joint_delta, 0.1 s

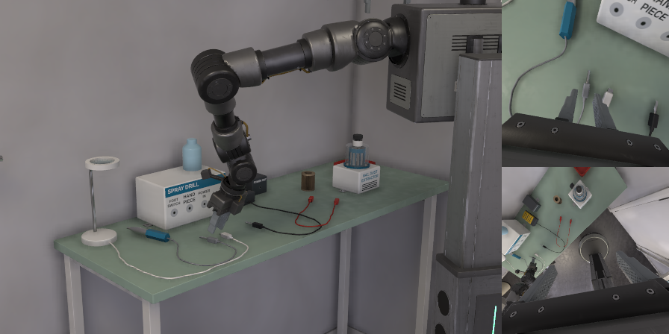R joints 156 -13 -133 82 -27 71 -159, 454 50 631, 0 0 -100, 0 -100 0, 110. L joints -13 83 -48 107 -11 -40 129, 276 601 52, 31 28 -91, 67 -74 0, 29. Torso joints 932. Camera -1563 910 758, 94 -21 -27, -22 -98 0

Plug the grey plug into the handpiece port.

R500499500499500500500500 L496496499496512502493500
